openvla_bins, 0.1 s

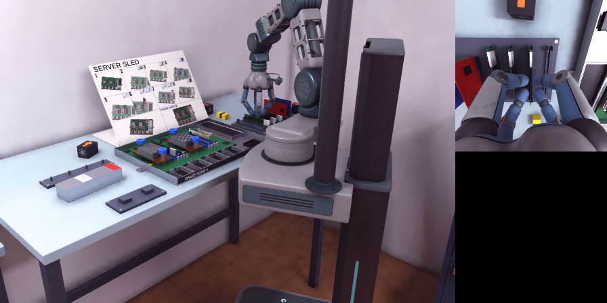R 115 -155 1697, 0 92 39, -100 1 -2, 20, tips 0 -20 157, 19 0 157, 0 19 157, -19 0 157. Base. Camera 584, 0 -92 -39

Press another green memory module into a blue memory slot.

128 128 128 128 128 128 33 128 128 128 128 128 128 128 128 128 128 128 128 128 128 128
